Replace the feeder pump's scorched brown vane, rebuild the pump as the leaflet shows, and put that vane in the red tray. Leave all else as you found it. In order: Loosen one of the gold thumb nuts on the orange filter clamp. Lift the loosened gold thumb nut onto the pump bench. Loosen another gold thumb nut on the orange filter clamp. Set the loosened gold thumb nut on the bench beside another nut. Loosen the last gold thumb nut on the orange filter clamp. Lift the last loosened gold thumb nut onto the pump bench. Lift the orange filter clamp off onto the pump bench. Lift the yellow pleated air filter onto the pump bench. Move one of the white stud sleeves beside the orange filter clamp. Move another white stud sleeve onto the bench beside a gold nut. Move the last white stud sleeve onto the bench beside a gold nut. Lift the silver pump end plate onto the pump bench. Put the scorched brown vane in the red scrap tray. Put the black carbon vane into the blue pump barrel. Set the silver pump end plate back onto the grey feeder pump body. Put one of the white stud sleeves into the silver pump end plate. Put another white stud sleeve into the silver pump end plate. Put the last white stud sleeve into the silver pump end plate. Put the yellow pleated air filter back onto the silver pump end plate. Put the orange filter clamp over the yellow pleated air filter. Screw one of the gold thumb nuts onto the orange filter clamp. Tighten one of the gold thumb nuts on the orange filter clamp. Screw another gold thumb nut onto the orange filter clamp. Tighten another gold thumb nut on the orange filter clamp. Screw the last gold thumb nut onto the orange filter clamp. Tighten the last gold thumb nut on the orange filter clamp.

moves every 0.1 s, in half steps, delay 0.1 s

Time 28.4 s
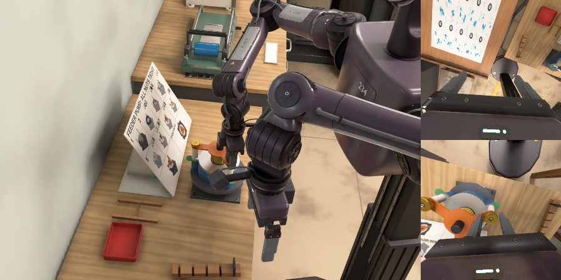C541 R529765528500600500520500402038e554666591 L533676391500600501486499599110e603604365

hold
hold
hold
hold
hold
hold
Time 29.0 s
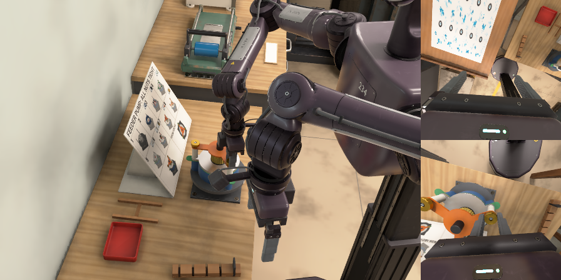C541 R529765528500600500520500402028e554666591 L533676391500600501486499599110e603604365

R502498501500476500500
R502498501500432500500
R502498501500402500500
R502498501500394500500
R502498501500394500500e492490497
